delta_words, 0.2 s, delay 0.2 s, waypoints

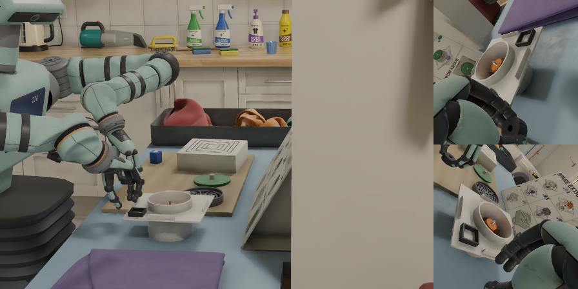R -196 473 1382, 11 99 12, 66 -17 74, 22, tips 12 22 104, 18 56 105, 3 57 105. L -228 504 1634, -1 100 0, -76 -1 65, 18, tips 13 -24 104, 17 -54 105, 3 -54 105. Base. Camera 1400, -1 25 97, 100 2 0

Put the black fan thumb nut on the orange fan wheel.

R right 0 tipaway 0t500500500i500500500m500500500 L right 45 up 18 near 47 ccw 28 close 14t502480493i500513496m500509497 B500500500
